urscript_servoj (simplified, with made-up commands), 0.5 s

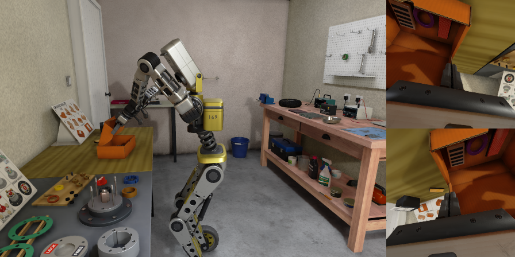R joints 106 37 -102 119 -120 78 90, 490 -106 157, 64 -1 -77, 3 100 2, 2. L joints 145 10 -146 120 -106 38 113, 485 103 155, 64 2 -77, -5 100 -2, 2. Torso joints 387. Base. Camera -21 1435 514, 5 -97 -24, -100 -4 -1
right: servoj([1.8434, 0.6374, -1.7732, 2.0823, -2.0991, 1.3692, 1.5721])
right: rq_move(251)
left: servoj([2.5290, 0.1678, -2.5550, 2.0938, -1.8418, 0.6568, 1.9723])
left: rq_move(251)
set_torso([0.387])
set_base([0.000, 0.000, 0.0000])

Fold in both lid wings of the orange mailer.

right: servoj([1.8308, 0.5651, -2.1668, 2.3469, -2.8040, 1.4871, 2.0437])
right: rq_move(255)
left: servoj([2.1716, 0.2135, -2.5218, 2.3461, -2.6925, 1.3318, 2.5240])
left: rq_move(209)
set_base([0.000, 0.000, 0.0003])
